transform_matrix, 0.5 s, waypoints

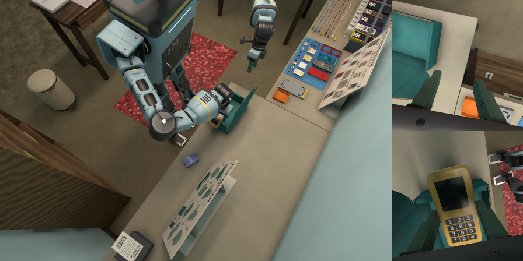R 406 -142 112, -2 -1 -100, -100 6 2, 55. L 434 160 192, 4 -21 -98, 8 98 -20, 50. Base. Camera 598 -639 1120, -23 33 -92, 86 52 -3
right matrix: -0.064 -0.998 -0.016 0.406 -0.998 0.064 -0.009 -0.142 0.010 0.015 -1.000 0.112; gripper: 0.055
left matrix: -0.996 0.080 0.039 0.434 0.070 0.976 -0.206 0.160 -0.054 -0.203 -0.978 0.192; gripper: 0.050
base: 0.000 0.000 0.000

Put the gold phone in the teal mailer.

right matrix: -0.081 -0.997 -0.017 0.419 -0.997 0.082 -0.004 -0.054 0.005 0.017 -1.000 0.106; gripper: 0.045
left matrix: -0.996 0.080 0.039 0.433 0.070 0.976 -0.207 0.160 -0.054 -0.203 -0.978 0.192
